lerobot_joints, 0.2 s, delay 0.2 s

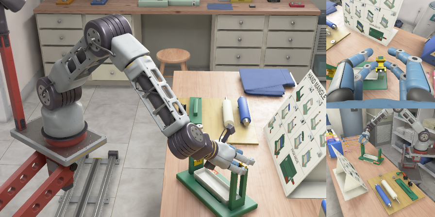R joints 96 43 88 69 58 -32, 406 -693 198, 77 -28 -57, -34 -94 0, 32, tips 19 -24 147, 18 24 147, -18 14 146, -18 -14 146. Torso joints 404. Base. Camera -551 -1165 947, 68 55 -47, 63 -78 -1
{"j1.pos": 96.5, "j2.pos": 43.5, "j3.pos": 88.4, "j4.pos": 69.2, "j5.pos": 58.4, "j6.pos": -31.9, "grip.pos": 26, "thumb_x.pos": 18.5, "thumb_y.pos": -24.0, "thumb_z.pos": 146.6, "index_x.pos": 18.4, "index_y.pos": 24.2, "index_z.pos": 146.7, "middle_x.pos": -18.4, "middle_y.pos": 14.2, "middle_z.pos": 146.1, "ring_x.pos": -18.4, "ring_y.pos": -14.2, "ring_z.pos": 146.2, "t1.pos": 404.4, "forward.pos": 0.0, "left.pos": 0.0, "turn_left.pos": 0.0}

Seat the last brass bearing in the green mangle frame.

{"j1.pos": 96.5, "j2.pos": 47.6, "j3.pos": 88.9, "j4.pos": 71.9, "j5.pos": 56.8, "j6.pos": -37.0, "grip.pos": 25, "thumb_x.pos": 18.5, "thumb_y.pos": -23.3, "thumb_z.pos": 146.7, "index_x.pos": 18.4, "index_y.pos": 23.6, "index_z.pos": 147.0, "middle_x.pos": -18.4, "middle_y.pos": -1.7, "middle_z.pos": 139.1, "ring_x.pos": -18.4, "ring_y.pos": 1.1, "ring_z.pos": 139.8, "t1.pos": 404.5, "forward.pos": 0.0, "left.pos": 0.1, "turn_left.pos": 0.0}
